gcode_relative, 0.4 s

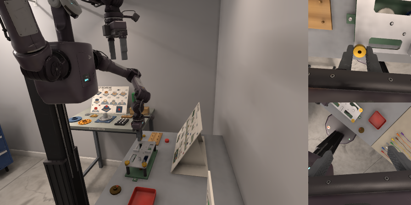R 334 -137 606, 0 0 -100, 59 -81 0, 110. L 341 125 94, 0 0 -100, -16 -99 0, 24. Base. Camera 520 -807 622, -8 95 -30, 100 7 -5

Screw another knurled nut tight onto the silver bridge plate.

T2 G91 G1 X0.7 Y-0.1 Z-4.2 A0.0 B0.1 C-0.5 S18.5
